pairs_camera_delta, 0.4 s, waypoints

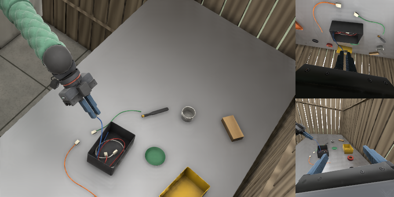R -225 343 1142, 78 -39 50, 63 48 -61, 110. L -169 46 1442, 48 78 40, 61 -63 49, 9. Camera 1405, 16 -55 -82

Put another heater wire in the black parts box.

R: position x=+0 y=+0 z=+0 rotation rx=+0.0 ry=+0.1 rz=+0.0 | L: position x=+41 y=+43 z=+63 rotation rx=+14.7 ry=-12.0 rz=-9.0 grip=-9
